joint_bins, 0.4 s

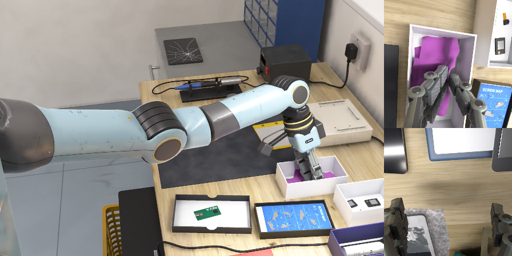R joints 57 0 61 0 -115 0, 627 -241 75, -4 0 -100, 0 -100 0, 104. L joints 63 24 32 32 -81 -15, 687 442 27, 29 -25 -92, 8 -96 28, 2. Torso joints 346. Camera 302 -328 781, 10 80 -59, 99 -15 -3

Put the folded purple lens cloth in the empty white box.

128 128 128 128 128 128 255 123 131 129 143 132 130 0 128
